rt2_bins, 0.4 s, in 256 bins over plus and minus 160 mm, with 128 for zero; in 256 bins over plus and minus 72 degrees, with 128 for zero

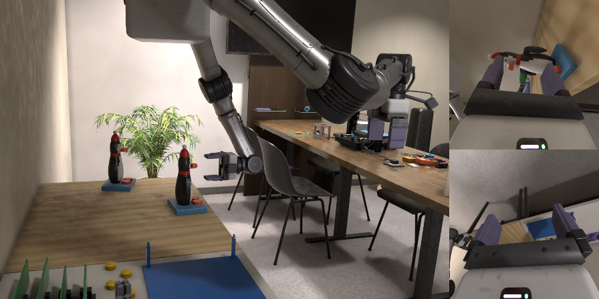R 536 -104 1135, 0 0 -100, 0 -100 0, 94. L 144 400 926, -96 -27 0, 0 0 -100, 69. Base. Camera 8 -1074 1323, 13 97 -22, 99 -12 4

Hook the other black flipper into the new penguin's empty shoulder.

1 128 128 128 128 128 128 0 128 128 128 128 128 128 67 128 128 128
